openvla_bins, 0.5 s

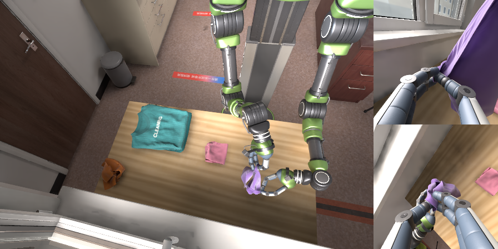R 284 170 867, 2 76 65, -47 -57 68, 0, tips 0 -6 146, 12 3 148, -12 2 147. L 347 300 962, -84 53 13, -43 -78 45, 0, tips 0 6 146, 12 -2 147, -12 -4 148. Base. Camera 2022, -11 -44 -89

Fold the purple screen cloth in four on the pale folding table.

128 128 128 128 128 128 0 128 128 128 128 128 128 128 128 128 128 128 128 128 128 128 1 128 128 128 128 128 128 128 128 128 128 128 128
